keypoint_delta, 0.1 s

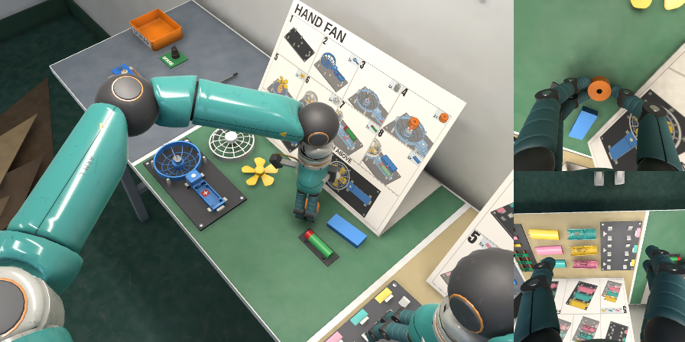R 174 600 155, 0 100 0, -65 0 76, 126, tips 0 -75 146, 12 74 147, -12 74 147. L 71 795 533, 0 100 0, 36 0 93, 27, tips 0 24 146, 12 -20 147, -12 -20 147. Base. Camera 814, -4 79 62, 100 5 0

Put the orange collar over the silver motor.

L500500500494500484506500516t500488496i500509497m500509497 B500500500
